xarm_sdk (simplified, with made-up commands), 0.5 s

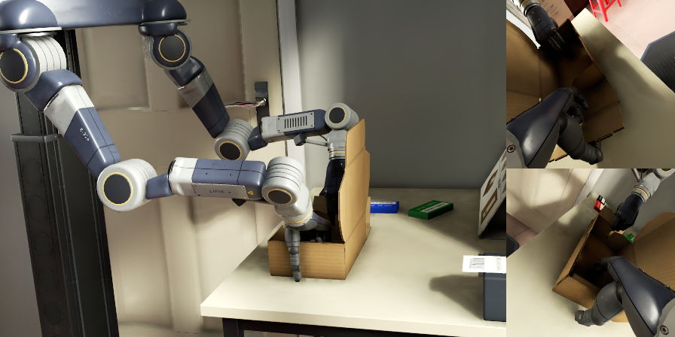R 524 15 15, 1 4 -100, -15 99 3, 72, tips 15 3 124, 23 91 125, 6 90 125, -10 40 66, -21 39 60. L 467 299 27, -6 21 -98, -28 94 21, 36, tips 15 -12 111, 15 -81 112, 6 -44 74, -10 -40 66, -21 -39 60. Base. Camera 1125 -1115 498, -52 83 -21, 85 51 -7
right.set_servo_cartesian([524.0, 14.7, 15.4, 178.1, 1.0, -171.4])
right.set_gripper_position(641)
right.move_thumb(15.1, 3.0, 124.3)
right.move_index(23.4, 91.0, 125.1)
right.move_middle(6.3, 89.8, 124.8)
right.move_ring(-10.1, 39.9, 66.3)
right.move_little(-21.2, 39.4, 59.7)
left.set_servo_cartesian([466.7, 298.9, 26.7, 167.7, 0.3, -163.6])
left.set_gripper_position(319)
left.move_thumb(15.2, -11.5, 111.2)
left.move_index(15.3, -81.2, 111.9)
left.move_middle(6.2, -43.8, 74.0)
left.move_ring(-9.8, -40.2, 66.0)
left.move_little(-21.4, -39.1, 59.7)
base.move(0.0, 0.0, 0.0)

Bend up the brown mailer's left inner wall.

right.set_servo_cartesian([521.8, 12.9, 1.1, 179.7, -0.2, -171.8])
right.set_gripper_position(720)
right.move_thumb(15.6, 3.0, 124.3)
right.move_index(23.4, 90.8, 125.1)
right.move_middle(5.3, 108.2, 125.9)
right.move_ring(-10.5, 40.3, 66.0)
right.move_little(-21.2, 38.0, 59.6)
left.set_servo_cartesian([468.2, 294.9, 15.6, 158.4, 0.2, -163.6])
left.set_gripper_position(293)
left.move_thumb(15.2, -14.5, 110.2)
left.move_index(15.0, -81.6, 111.9)
left.move_middle(6.2, -43.9, 74.2)
left.move_ring(-9.9, -40.4, 66.0)
left.move_little(-21.0, -39.3, 59.9)
